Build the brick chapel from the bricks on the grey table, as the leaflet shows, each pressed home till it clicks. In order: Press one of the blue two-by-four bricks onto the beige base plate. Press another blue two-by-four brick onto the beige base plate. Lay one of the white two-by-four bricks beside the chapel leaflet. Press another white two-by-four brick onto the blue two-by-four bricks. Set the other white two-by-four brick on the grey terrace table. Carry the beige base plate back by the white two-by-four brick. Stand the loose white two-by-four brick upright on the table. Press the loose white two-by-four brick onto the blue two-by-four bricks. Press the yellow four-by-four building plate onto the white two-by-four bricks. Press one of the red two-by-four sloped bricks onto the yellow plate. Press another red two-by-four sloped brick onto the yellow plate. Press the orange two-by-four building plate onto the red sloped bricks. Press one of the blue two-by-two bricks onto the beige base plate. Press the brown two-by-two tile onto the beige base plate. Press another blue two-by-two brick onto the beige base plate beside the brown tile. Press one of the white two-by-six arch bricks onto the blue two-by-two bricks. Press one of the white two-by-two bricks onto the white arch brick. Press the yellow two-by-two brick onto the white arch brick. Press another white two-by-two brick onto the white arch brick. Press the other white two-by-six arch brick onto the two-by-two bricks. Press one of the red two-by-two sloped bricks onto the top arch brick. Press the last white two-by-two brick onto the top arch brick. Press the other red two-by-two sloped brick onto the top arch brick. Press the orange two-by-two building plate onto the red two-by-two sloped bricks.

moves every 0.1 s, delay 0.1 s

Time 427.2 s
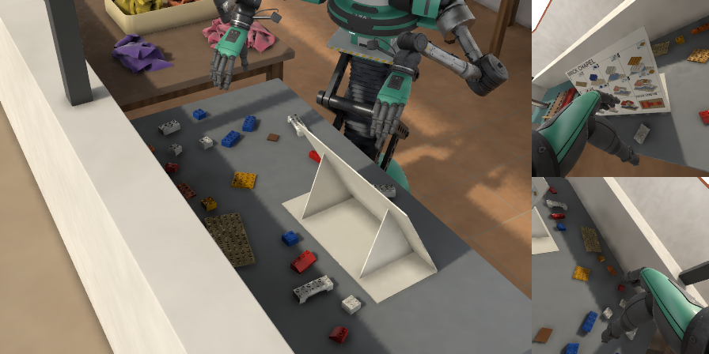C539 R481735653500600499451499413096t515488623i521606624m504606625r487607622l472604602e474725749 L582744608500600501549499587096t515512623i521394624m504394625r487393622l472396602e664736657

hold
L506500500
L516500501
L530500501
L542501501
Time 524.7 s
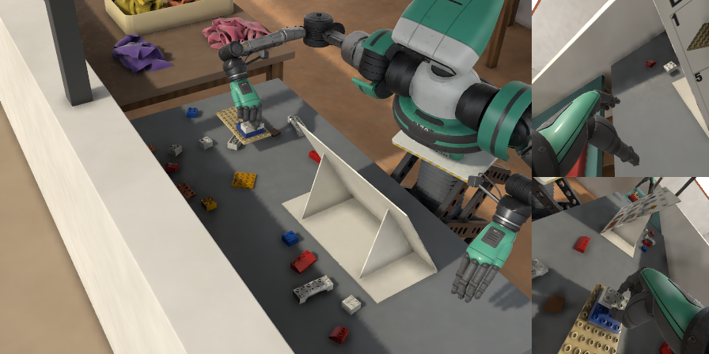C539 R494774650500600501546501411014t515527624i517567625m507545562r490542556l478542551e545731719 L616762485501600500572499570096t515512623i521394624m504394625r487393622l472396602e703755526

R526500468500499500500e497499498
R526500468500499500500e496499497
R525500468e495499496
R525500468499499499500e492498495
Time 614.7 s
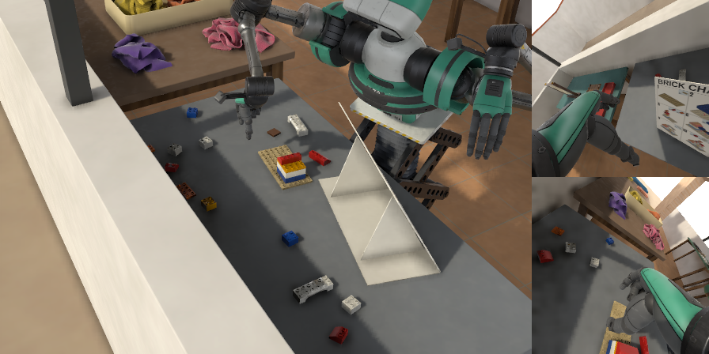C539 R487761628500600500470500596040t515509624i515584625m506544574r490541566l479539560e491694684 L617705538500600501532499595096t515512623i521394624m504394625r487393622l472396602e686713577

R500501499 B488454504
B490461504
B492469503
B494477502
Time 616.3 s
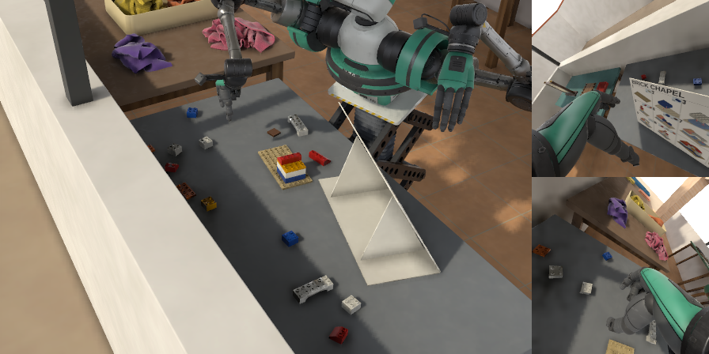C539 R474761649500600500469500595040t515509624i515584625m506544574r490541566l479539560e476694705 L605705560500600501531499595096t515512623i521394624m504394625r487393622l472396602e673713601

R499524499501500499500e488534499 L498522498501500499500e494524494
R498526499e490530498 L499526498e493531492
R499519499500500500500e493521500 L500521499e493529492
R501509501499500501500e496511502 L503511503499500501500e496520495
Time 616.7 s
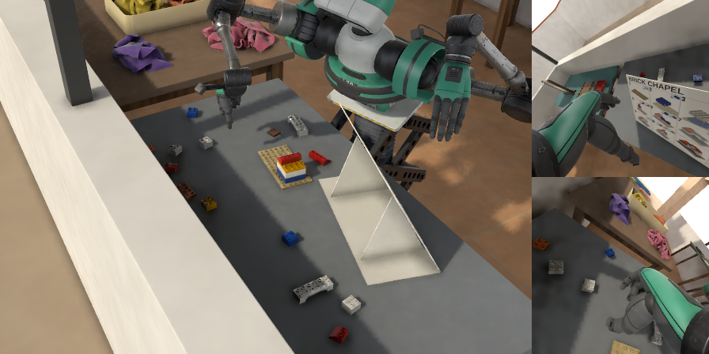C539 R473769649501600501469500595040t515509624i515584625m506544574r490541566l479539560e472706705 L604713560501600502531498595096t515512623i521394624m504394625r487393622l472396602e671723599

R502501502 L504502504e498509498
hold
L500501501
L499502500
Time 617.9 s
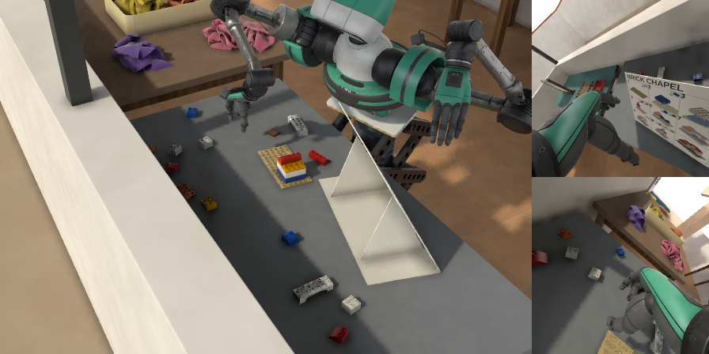C539 R484769644498600497442501582038t515510624i515583625m506544574r490541566l479539560e477699702 L605715561500600501531499595096t515512623i521394624m504394625r487393622l472396602e669727597

R536496485497462500500
R535497486498462500500
R535498487498463500500
R535498488497463499500e504494501
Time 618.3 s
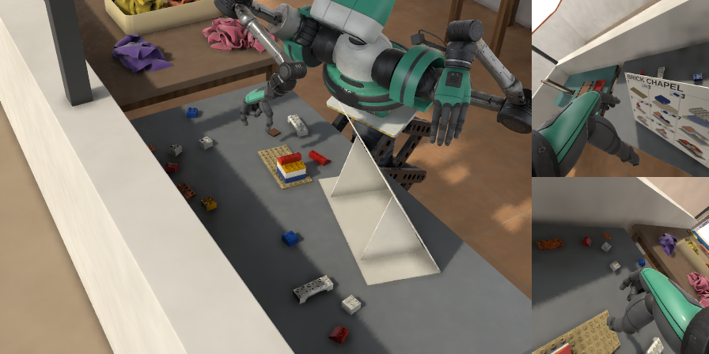C539 R499767638500600493409503541038t515510624i515583625m506544574r490541566l479539560e480696700 L605715561501600501531499595096t515512623i521394624m504394625r487393622l472396602e669727597

R536499489497463498500
R537500491498463498500e496504502
R538501493498463498500
R538501494497462498500
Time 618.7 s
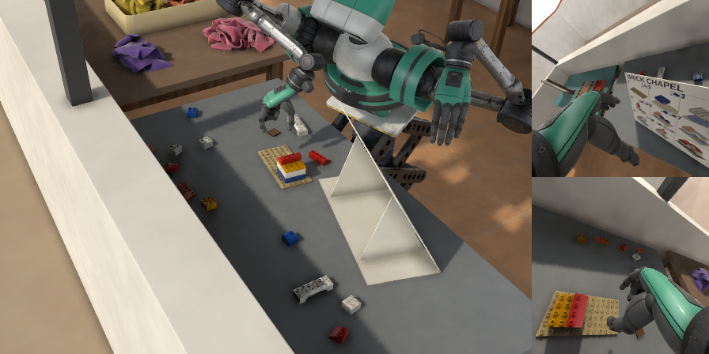C539 R514766633505599491401504490038t515510624i515583625m506544574r490541566l479539560e481695700 L605715561500600501531499595096t515512623i521394624m504394625r487393622l472396602e669728597

R539500495497462498500
R541501498498463497500
R543501500499463497500e495506501
R544501501499463496500e495507500
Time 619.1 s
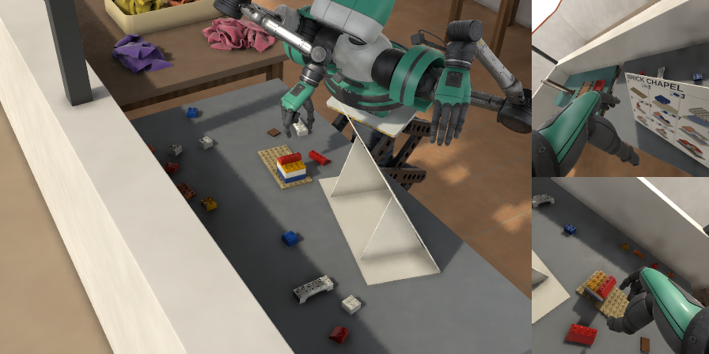C539 R530766631511599493420505440038t515510624i515583625m506544574r490541566l479539560e479698700 L605715561500600501531499595096t515512623i521394624m504394625r487393622l472396602e669727597

R545501503498463496500e496508498
R547501505499463496500e496510494
R549501506499463496500e499511488
R549501506500464495500e502511484
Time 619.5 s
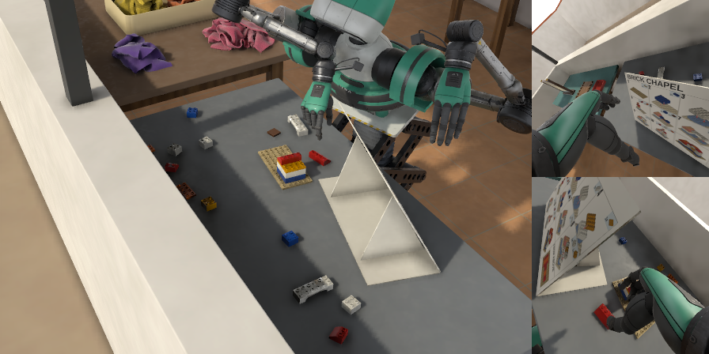C539 R549766633517598499461506408038t515510624i515583625m506544574r490541566l479539560e477701699 L605715561501600501531499595096t515512623i521394624m504394625r487393622l472396602e669728597

R546500505500468496500
R541500503501474496500
R535501498501481497500
R528503493500488497500t500496500i500505500
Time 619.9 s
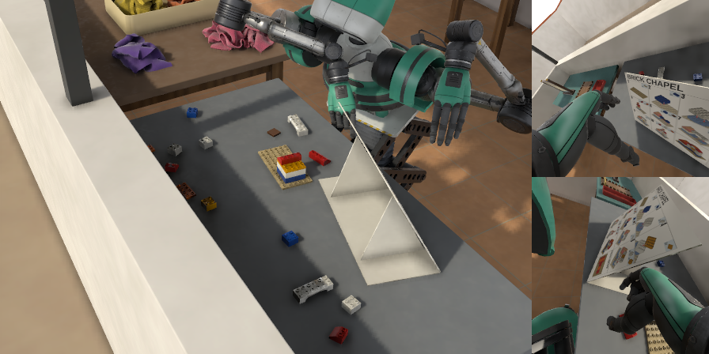C539 R568766635520598508506507400038t515510624i515583625m506544574r490541566l479539560e479704691 L605715561501600501531499595096t515512623i521394624m504394625r487393622l472396602e669728597

R520504490498495497500t500490500i500510500
R513504490498500498500t500485500i500515500
R507503492498503499500t500482500i500516499
R503502495498503499500t500487499i500512498
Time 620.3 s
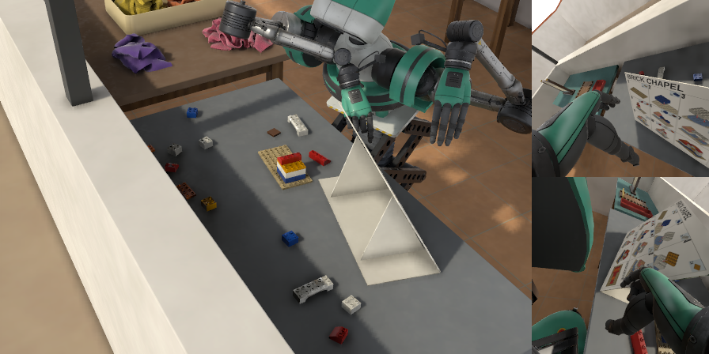C539 R577767632522597509517505402052t515502624i515593626m506544574r490541566l479539560e483706684 L605715561501600501531499595096t515512623i521394624m504394625r487393622l472396602e669727597

R501501498
hold
hold
R500501500i500504499
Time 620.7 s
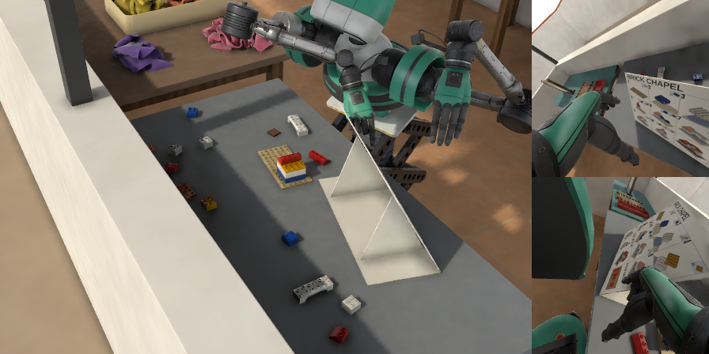C539 R578767631523597506515503401068t515489623i515601625m506544574r490541566l479539560e484706682 L605715561501600501531499595096t515512623i521394624m504394625r487393622l472396602e669728597

hold
hold
hold
R498501499
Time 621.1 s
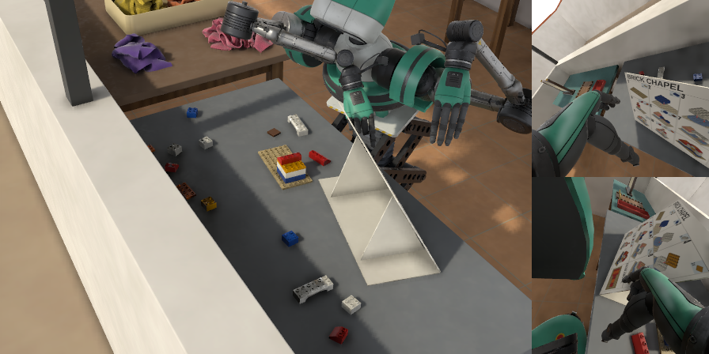C539 R578767631523597506515503401070t515489623i515604624m506544574r490541566l479539560e484706682 L605715561500600501531499595096t515512623i521394624m504394625r487393622l472396602e669728597

R495501498
R492501497
R490501496
R489501494
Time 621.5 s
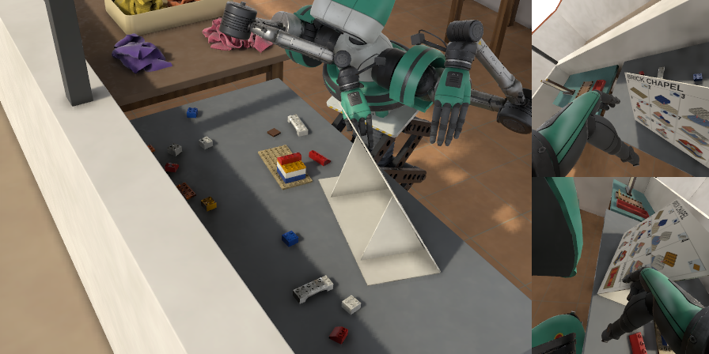C539 R576767630523597506515503401070t515489623i515604624m506544574r490541566l479539560e483706683 L605715561500600501531499595096t515512623i521394624m504394625r487393622l472396602e669728597

R489500492
R486500491
R484501490
R482502490e492502510
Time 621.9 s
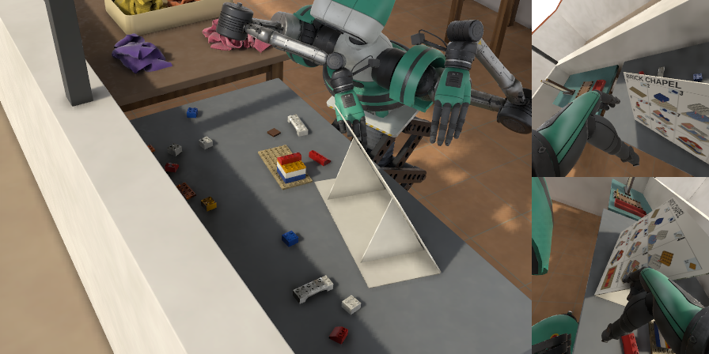C539 R571767626523597506515503401070t515489623i515604624m506543574r490541566l479539560e480708686 L605715561500600501531499595096t515512623i521394624m504394625r487393622l472396602e669728597

R481501490
R481501491
R481501492
R481501491
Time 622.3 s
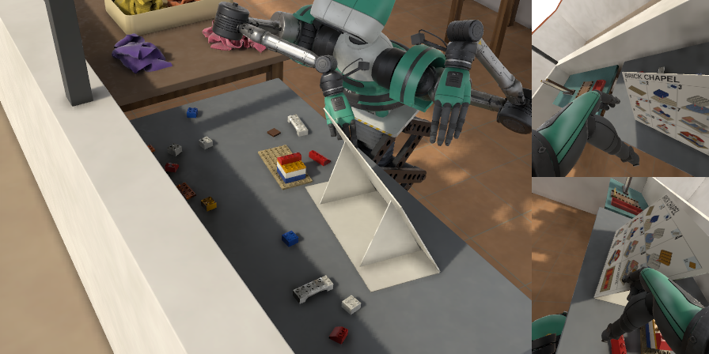C539 R563767623523597506515503401070t515489623i516604624m506543574r490541566l479539560e477710690 L605715561500600501531499595096t515512623i521394624m504394625r487393622l472396602e669728597

R481501490
R483501492i499502499
R485501492
R489501494
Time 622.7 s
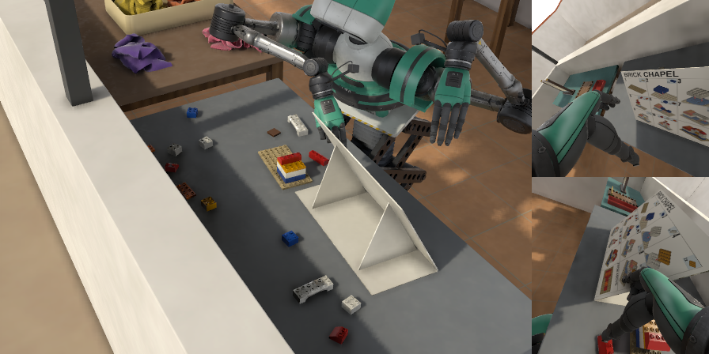C539 R556767619523597506515503401070t515489623i516603625m506543574r490541566l479539560e474712693 L605715561500600501531499595096t515512623i521394624m504394625r487393622l472396602e669728597

R491501495
R493501496i498504498
R495501497
Ri498505498
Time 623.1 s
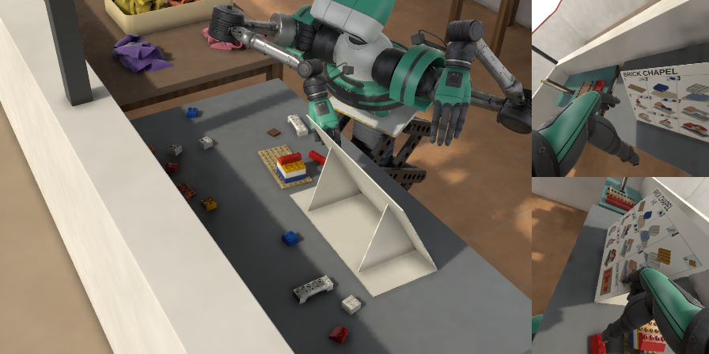C539 R552767617523597506515503401069t515489623i515602625m506543574r490541566l479539560e473714694 L605715561500600501531499595096t515512623i521394624m504394625r487393622l472396602e669728597

hold
Ri499505498
Ri500503499
R500501501t500506501i500499500
R500503509499495502500t500512501i501492502
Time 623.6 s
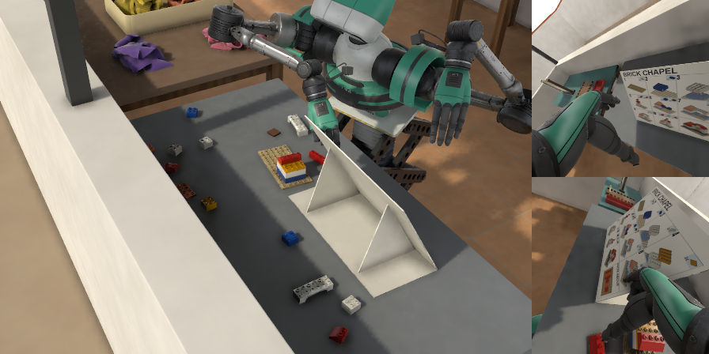C539 R552767617523597506515503401071t515489623i514606623m506543574r490541566l479539560e473714694 L605715561500600501531499595096t515512623i521394624m504394625r487393622l472396602e669728597

R499506519499489504500t500508501i501488502
R496512528497481506500t500505500
R492517531496475508500t500504500i500494500e488510523
R489522531495473508500t500503500i500497500
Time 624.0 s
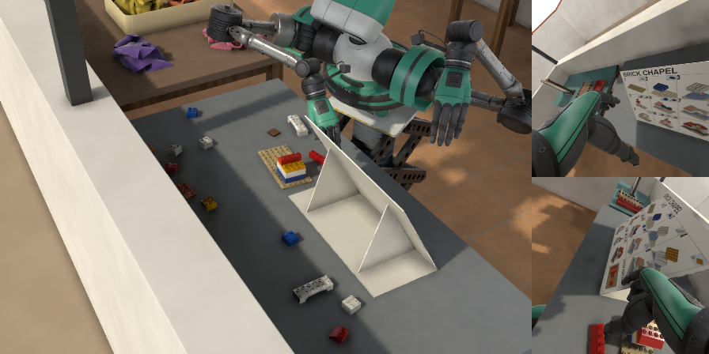C539 R551770623516598507528502404056t515499625i515595625m506543574r490541566l479539560e471716698 L605715560500600501531499595096t515512623i521394624m504394625r487393622l472396602e669728597

R488525528494473508500t500515501i500486501m500500498r500500498l500500498
R490525523494478506500t500504500i500494500m499500500r500499500l500500499
R493522516495483505500t500499500i500501500m500500501
R496517509497490503500m500500501r500500501l500500501
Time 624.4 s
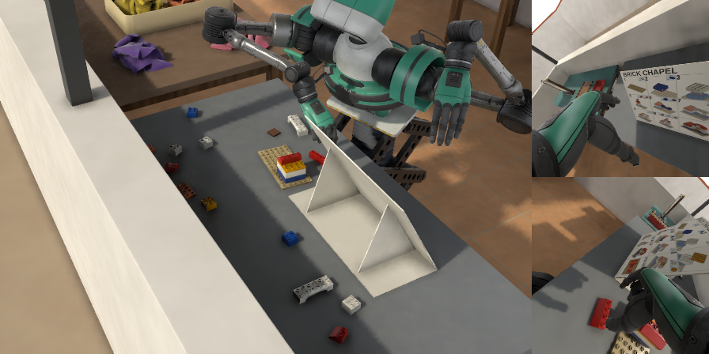C539 R546779634504600502560499420040t515509625i515585626m506544573r490540565l478539559e466722708 L605715561500600501531499595096t515512623i521394624m504394625r487393622l472396602e669728597

R498512504499495501500
hold
hold
R500501500
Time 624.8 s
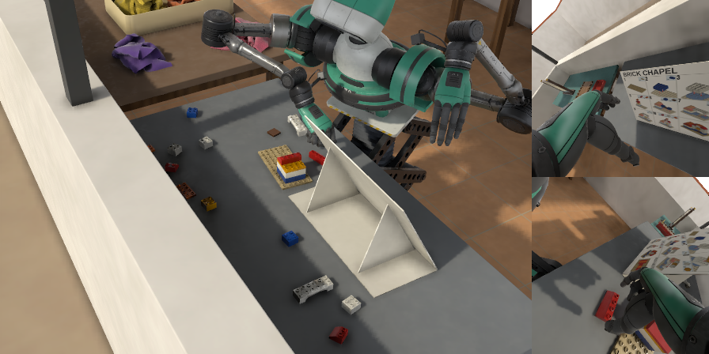C539 R545784637501600500568499426050t515503625i515591626m506544574r490540566l478539560e465726710 L605715561500600501531499595096t515512623i521394624m504394625r487393622l472396602e669728597

hold
R500502500
R500509500500500501500
R499516500
R500519500e500505496
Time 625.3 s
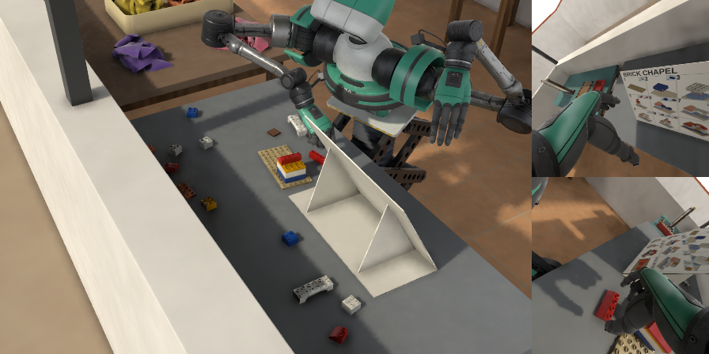C539 R545785636501600500568499426050t515503625i515591626m506544574r490540566l478539560e465726710 L605715561500600501531499595096t515512623i521394624m504394625r487393622l472396602e669728597

R500517500t500501500i500498500
R500512500t500503500i500496500
R500508500i500496500
Ri500496500
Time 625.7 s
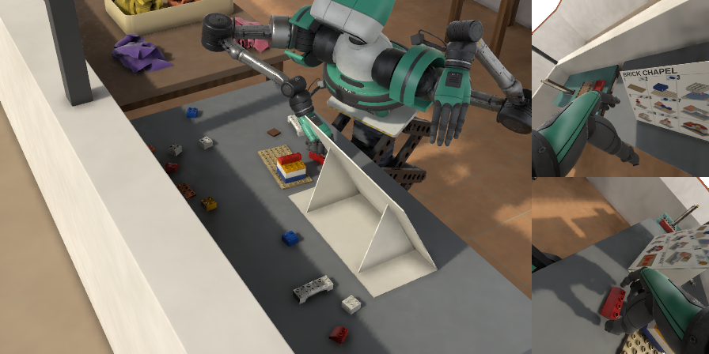C539 R544792636500600500568500426048t515503625i515590626m506544574r490540566l478539560e465728709 L605715561501600501531499595096t515512623i521394624m504394625r487393622l472396602e669728597

Rt500503500i500496500
Ri500496500
Ri500496500
Rt500503500i500496500
Rt500499500i500499500
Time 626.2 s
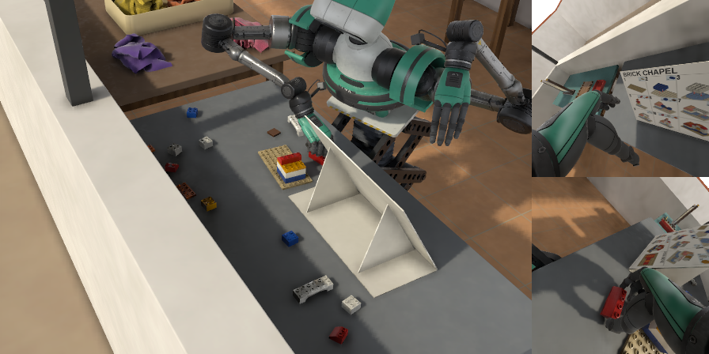C539 R544793636500600500568500426042t515507625i515583626m506544574r490540566l478539560e465729709 L605715561500600501531499595096t515512623i521394624m504394625r487393622l472396602e669728597

Rt501512499i501488499m500500498r500500499l501500499
Rt501526497i502475496m500500497r500500497l501500497
R500500500t502535494i503467493m500500497
R499492499501502500500i503467492m500500497r500500497
R498482498501504500500t502536493i504464491m500500497r500500497l501500497
R495471494500511500500m500500497
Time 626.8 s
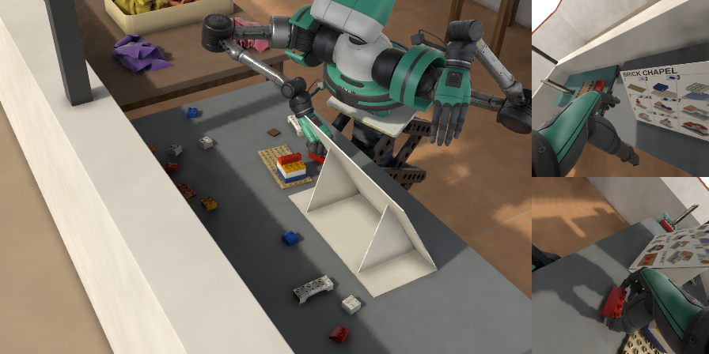C539 R544791636500600500567500426038t515509625i515581625m506544571r490540563l479539557e465728709 L605715561501600501531499595096t515512623i521394624m504394625r487393622l472396602e669728597

R491465490500519500500t503536492m500500497r500500497
R485464486500527500500i504465491m500500497r500500497l500500498e505474504
R480467485500532500500e505475504
R476473485500534501500m500500497r499501497l500501498
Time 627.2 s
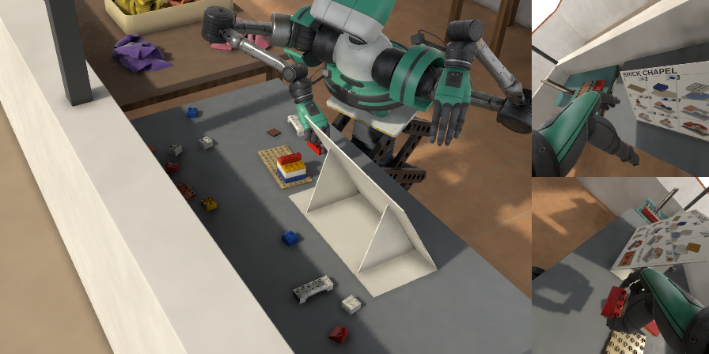C539 R541778632501600500547500412038t515510625i515581625m506544567r491540560l479539554e466721711 L605715561500600501531499595096t515512623i521394624m504394625r487393622l472396602e669728597

R473479484500535501500
R470487479500535501500
R469495475500535500500m500501498r500501499l500501499
R476503475500535500500e511489474
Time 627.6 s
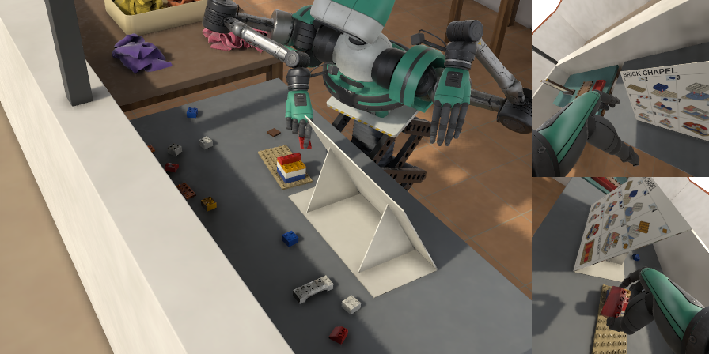C539 R530769625501600500500500400038t515510624i516581625m506544564r490541557l479540552e468714710 L605715561501600501531499595096t515512623i521394624m504394625r487393622l472396602e669727597

R485507478500535501500e514488467
R494506483500535501500r500501499l500501499e518488463
R498503488500535501500e521487464
R500500491500535501500e523488465
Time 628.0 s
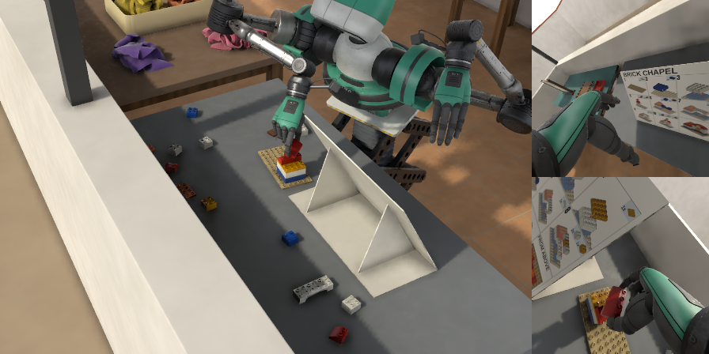C539 R523770616501600500453500412038t515510624i516581625m506545563r490542556l478541551e473709698 L605715561501600501531499595096t515512623i521394624m504394625r487393622l472396602e669728597

R501498492500535501500
R503500493500531501500
R503504494500526501500
R502508496500518501500
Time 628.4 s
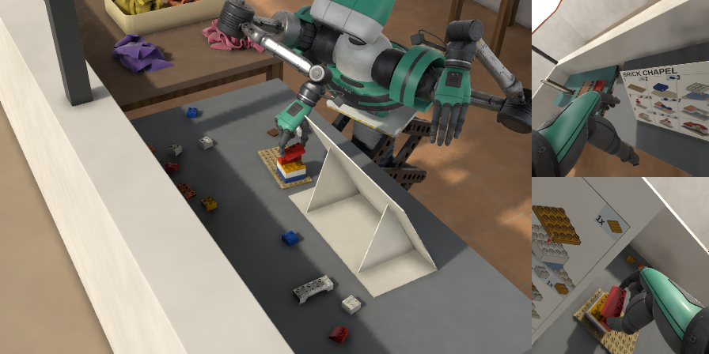C539 R523769613501600499417500444038t515510624i516581625m506545563r490542556l478542551e482706685 L605715561501600501531499595096t515512623i521394624m504394625r487393622l472396602e670727597

R502510497500512500500
R501509499500506500500
R500507499500503500500
hold
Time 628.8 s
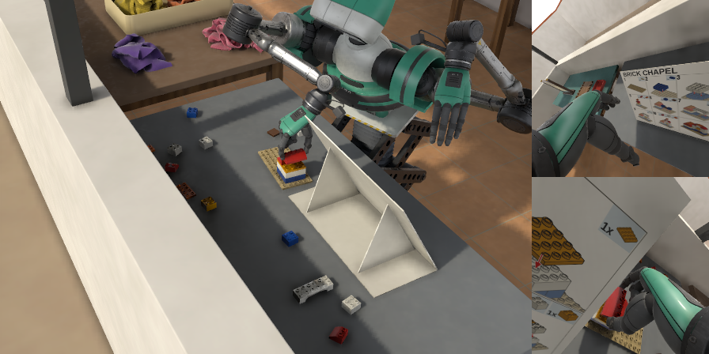C539 R524773611500600499408500461038t515510624i516581625m506545563r490542556l478542551e486707679 L605715561501600501531499595096t515512623i521394624m504394625r487393622l472396602e669727597

R501502500
hold
hold
R500509503500502500500
R499516505500504501500
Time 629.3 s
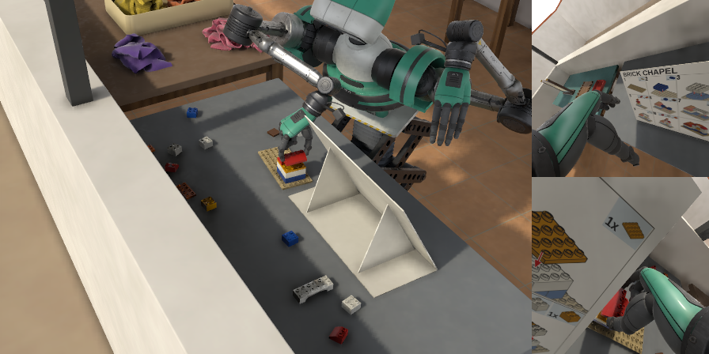C539 R524774611500600499408500462038t515510624i516581625m506545563r490542556l478542551e487707678 L605715561500600501531499595096t515512623i521394624m504394625r487393622l472396602e669727597

R499515506t504535493r499501500
R499508504
R499505502
R500504501
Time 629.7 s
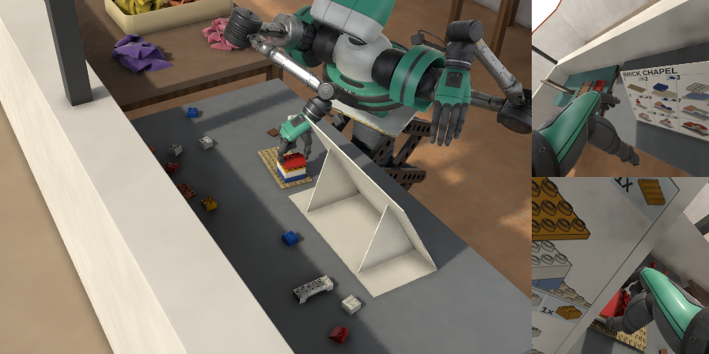C539 R524778613499600500406499465039t516509625i516581626m506545563r490543556l478542551e486709677 L605715560500600501531499595096t515512623i521394624m504394625r487393622l472396602e669728597

R502503502
R503503502
R501503501
R498503500
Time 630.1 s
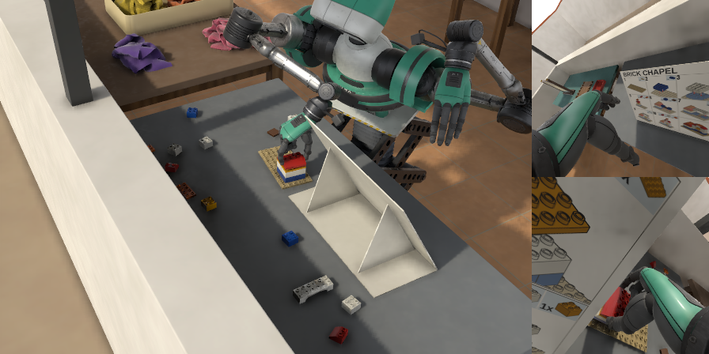C539 R524779613499600499406499465039t516510625i516581625m506545563r489543556l478542551e487709677 L605715561500600501531499595096t515512623i521394624m504394625r487393622l472396602e669728597

R496503499
R495503498
R498503499
R502504501
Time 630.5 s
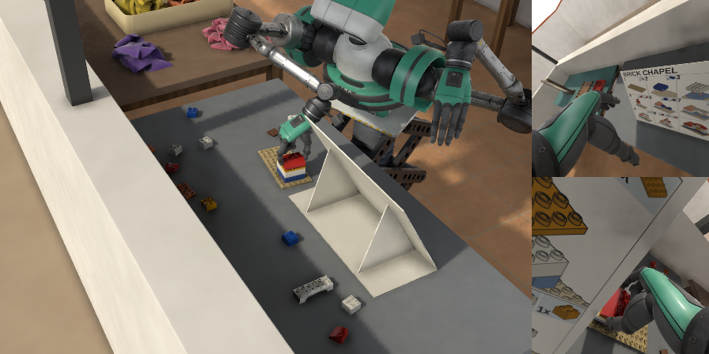C539 R523779613499600499406499465039t516509625i516581625m506545563r489543556l478542551e486709678 L605715561500600501531499595096t515512623i521394624m504394625r487393622l472396602e669728597

R503508502
R502512501
R501515501
R501517501t501535493
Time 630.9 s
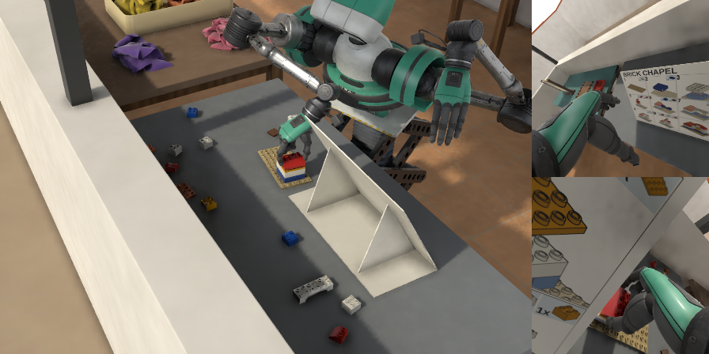C539 R523779613499600499406499465038t516510624i516582625m506545563r489543556l478542551e486709677 L605715561500600501531499595096t515512623i521394624m504394625r487393622l472396602e669727597

R501517501
hold
hold
hold
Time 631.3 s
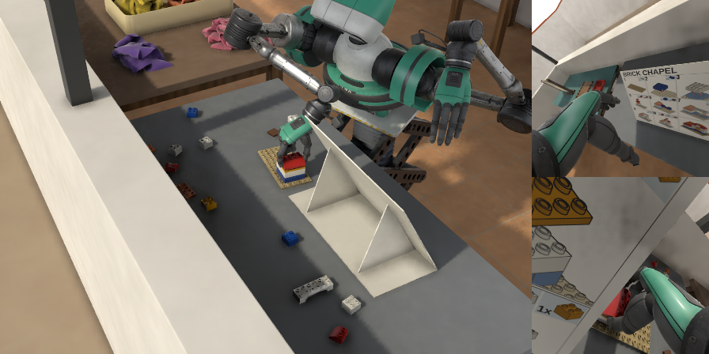C539 R523781613499600498406498466038t515510624i515582625m506545563r489543556l478542551e486710677 L605715561500600501531499595096t515512623i521394624m504394625r487393622l472396602e669728597

R501514502
R501515502
hold
hold
hold
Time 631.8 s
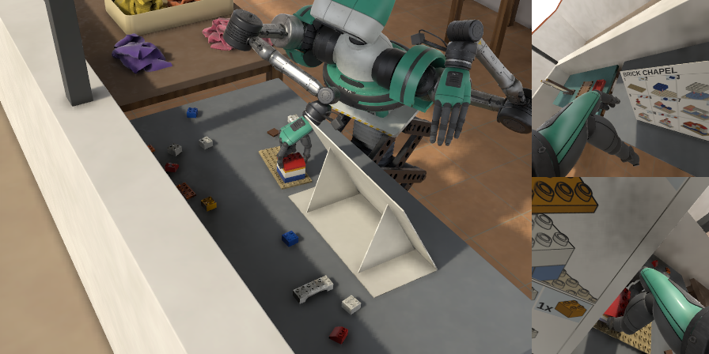C539 R523782613499600498406498465038t514510624i516582625m506545563r489543556l478542551e486711677 L605715561500600501531499595096t515512623i521394624m504394625r487393622l472396602e669728597

R500506501t502527496i502472495
R500503501500500500500t500509500i500490500
R500502500t500499500i500501500
Rt500499500
R500501501t500499500i500502500
Rt500498500i500502500
